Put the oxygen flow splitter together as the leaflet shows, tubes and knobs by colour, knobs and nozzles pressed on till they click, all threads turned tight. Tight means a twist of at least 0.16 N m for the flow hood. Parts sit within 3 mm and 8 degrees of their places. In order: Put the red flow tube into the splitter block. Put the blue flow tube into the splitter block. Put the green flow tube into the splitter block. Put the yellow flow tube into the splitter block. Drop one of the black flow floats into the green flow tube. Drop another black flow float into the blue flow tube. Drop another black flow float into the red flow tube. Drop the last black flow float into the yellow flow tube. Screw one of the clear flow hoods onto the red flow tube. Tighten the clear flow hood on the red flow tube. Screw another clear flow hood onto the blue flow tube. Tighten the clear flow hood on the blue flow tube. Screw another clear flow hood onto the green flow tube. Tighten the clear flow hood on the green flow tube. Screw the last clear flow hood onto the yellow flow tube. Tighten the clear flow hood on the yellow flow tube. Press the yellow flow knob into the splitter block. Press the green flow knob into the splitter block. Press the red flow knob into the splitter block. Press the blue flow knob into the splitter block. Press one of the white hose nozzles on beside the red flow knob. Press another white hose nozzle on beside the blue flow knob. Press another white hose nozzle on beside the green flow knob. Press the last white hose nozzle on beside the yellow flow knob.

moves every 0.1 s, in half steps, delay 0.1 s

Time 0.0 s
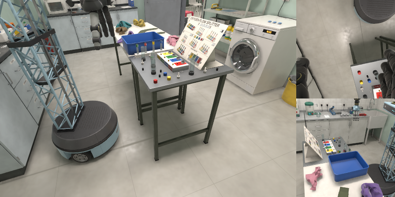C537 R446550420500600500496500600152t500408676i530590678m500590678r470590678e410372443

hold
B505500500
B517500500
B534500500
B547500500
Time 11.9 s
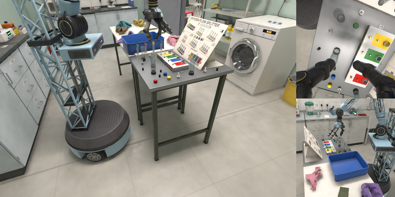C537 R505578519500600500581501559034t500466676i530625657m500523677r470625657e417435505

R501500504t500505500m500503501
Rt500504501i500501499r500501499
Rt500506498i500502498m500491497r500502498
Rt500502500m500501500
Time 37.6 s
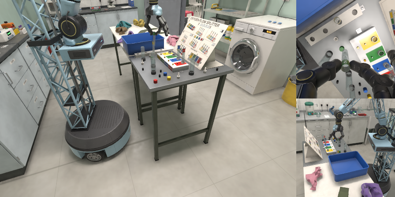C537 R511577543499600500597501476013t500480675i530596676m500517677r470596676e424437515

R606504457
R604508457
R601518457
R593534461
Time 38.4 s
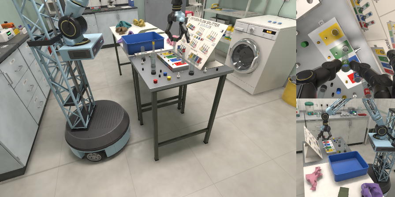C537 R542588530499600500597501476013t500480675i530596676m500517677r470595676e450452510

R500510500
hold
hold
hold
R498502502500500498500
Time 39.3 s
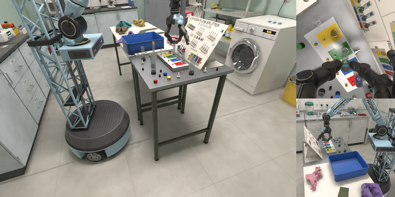C537 R541591530503600499597497476013t500480675i530596676m500517677r470595676e449451511

R500512500
R500512500
R500512500
R500510500
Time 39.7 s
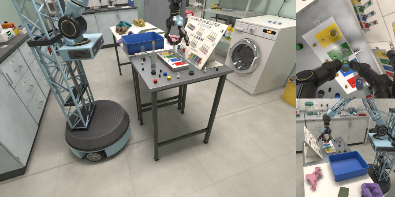C537 R541593530503600499597497476013t500480675i530596676m500517677r470595676e450452511

R498508500
R498506500
R500506500
R500506500
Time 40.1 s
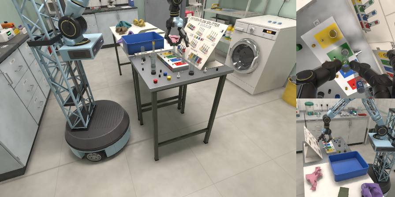C537 R541594530503600499597497476013t500481675i530596676m500517677r470595676e450453511

R500500500
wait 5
Ri500499500m500487495r500499500
R500498500t500504499m500494498
Rt500499500i500501500m500500501r500501500
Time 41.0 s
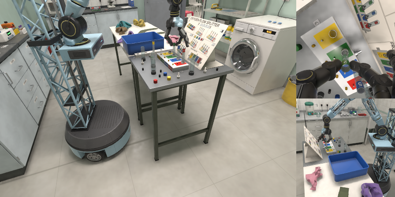C537 R541594530503600499597497476013t500480675i530595677m500517678r470594677e450453511

Ri500501500m500501500r500501500
Rt500499500
R500498498t500499500m500500499
R500488498t500498500m500501500
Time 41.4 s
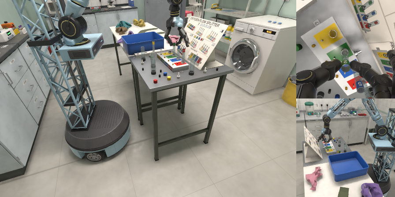C537 R541594530503600499597497476017t500478676i530596676m500519678r470596676e450453511

R498472500t500494500i500505497m500506500r500505497
R491446509t500493500i500515491m500507500r500516491
R481428521t500495500i500517490m500505500r500517490
R460432543500498502500i500516490r500518488
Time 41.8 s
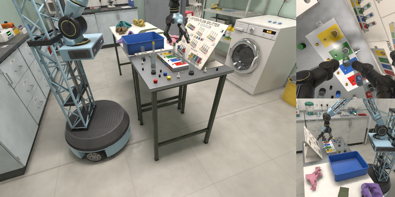C537 R539584532503600500597497475029t500473676i530608670m500525678r470608670e444448512

R441452562i500515489m500501500r500515489
R429476576i500511491r500511491
R428490581500500502500r500507494
R426502581501498504500i500504497
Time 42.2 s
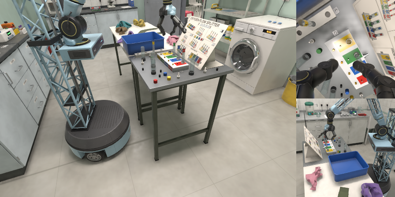C537 R526578546503600500597497476030t500472676i530622659m500526678r470623659e434442517

R428510579
R427520577501498504500i500501499
R429528576
R436542569
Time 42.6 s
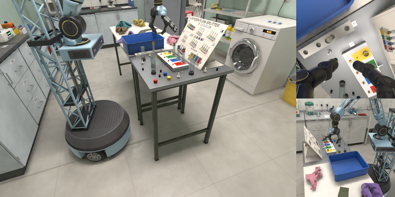C537 R511581562501600500597499477030t500472676i530624657m500526678r470624657e429440523

R446552557500500502500
R465552534
R484544515
R496526503
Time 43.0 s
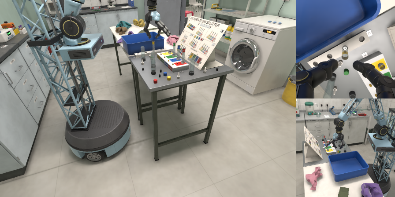C537 R504591570500600499597500477030t500472676i530624657m500526678r470624657e432442527

R500514500
hold
hold
hold
R500510498500498502500
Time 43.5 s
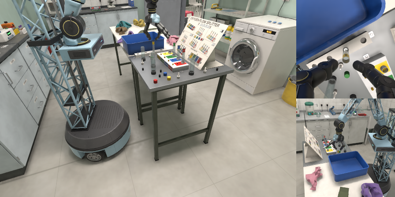C537 R504593570500600500597500477030t500472676i530624657m500526678r470624657e433442528

R500520498
R502532500
R500534500t500501500m500499500
R498530500t500505500m500495500
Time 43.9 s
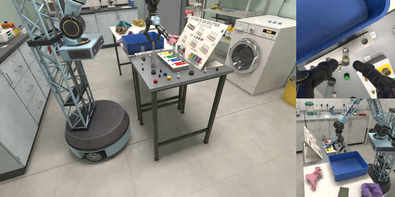C537 R504599570499600500598501478030t500472676i530624657m500526678r470624657e437445529

R500520500
R500510500m500495500
R500506500t500504500m500495500
Rt500504500m500495500
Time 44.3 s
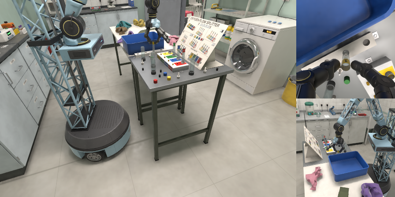C537 R504602570499600500598501478020t500477676i530624657m500520678r470624657e439446529

Rt500504500
Rt500502500i500499501m500496499
Rt500505498i500495505m500490496r500495505
Rt500509496i500493506m500484493r500493506
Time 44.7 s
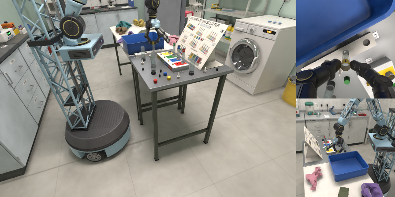C537 R504602570499600500598501478014t500479676i530622659m500517678r470622659e439446529

R500494500i500493506r500493506
R500480500t500510496i500492506m500485494r500492506
R500458500i500492506r500492506
R502432498i500492506r500492506e460476478
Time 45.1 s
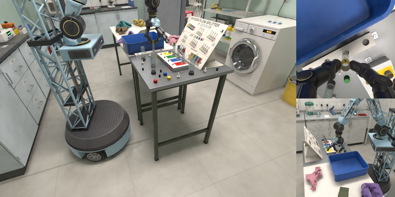C537 R504598570499600500598501478013t500480675i530614666m500517677r470614666e436444529

R515416490i500492505r500492505
R534416472t500509497i500492505r500492505
R556438459
R572466446i500494503r500493504
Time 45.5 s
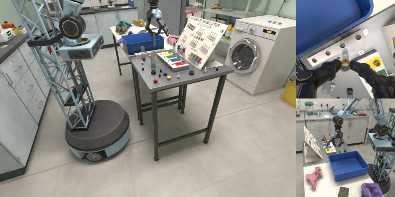C537 R512581564499600500598501478013t500480675i530604672m500517677r470604672e430441524

R583494438
R587510437i500496502
R583520438i500495502r500497501
R578524443
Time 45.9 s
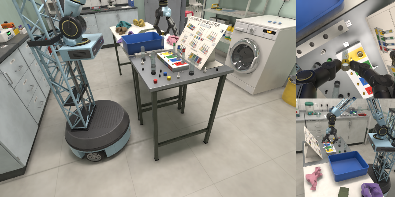C537 R527583553499600500598501478013t500480675i530599674m500517677r470599675e440446519

R561528454
R540528469i500497501r500497501
R518524487
R506514497
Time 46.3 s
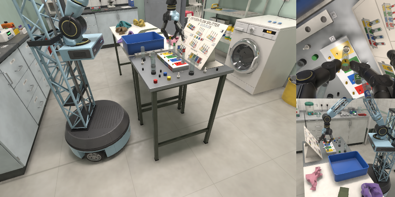C537 R536588546498600500598502478013t500480675i530595676m500517677r470596676e448451517

hold
hold
R500500500500502498500
R500500500
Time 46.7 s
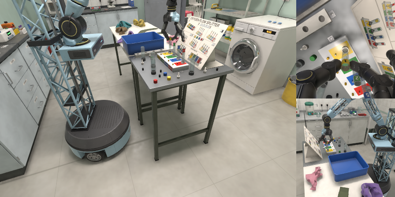C537 R536589546499600500597501478013t500480675i530594676m500517677r470596676e448451517

hold
hold
hold
R498502500498498498500
R496504501493498497500
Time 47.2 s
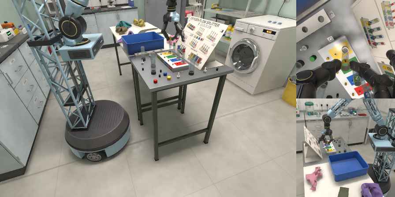C537 R536589546500600500597500477013t500480675i530594676m500517677r470596676e448451518

R496508501493500497500
R496510501
R498512498
R500512500
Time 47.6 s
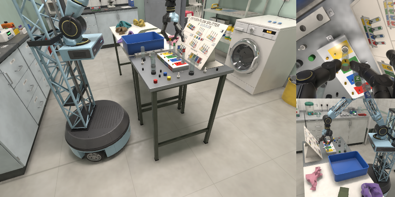C537 R535591546501600496597498478013t500480675i530594676m500517677r470596676e448451520

R500512500
R500498500
R500498498
hold
